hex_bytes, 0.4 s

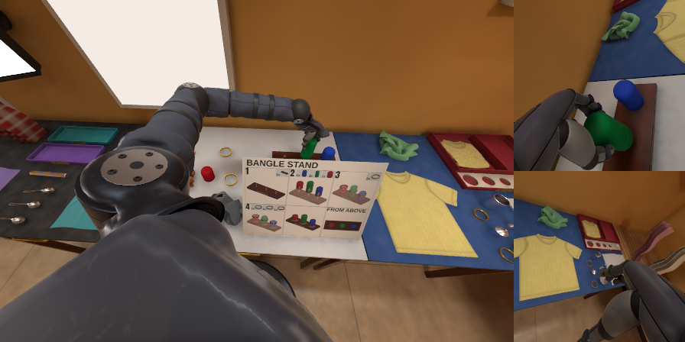R 565 251 5, 0 100 0, 71 0 71, 96, tips 15 -12 123, 21 106 124, 4 106 125, -13 107 122, -28 104 102. L 222 524 508, 0 100 0, -80 0 -60, 42, tips 14 -18 124, 24 -76 125, 6 -75 125, -10 -43 56, -22 -42 51. Base. Head 45 55. Camera 1433, 0 82 57, 100 0 0

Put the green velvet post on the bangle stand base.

8008008008008008000008008008008008008008008008008008008008008008007FB806873800800800B62800800800800800800800800800800800800800800800800800800800800
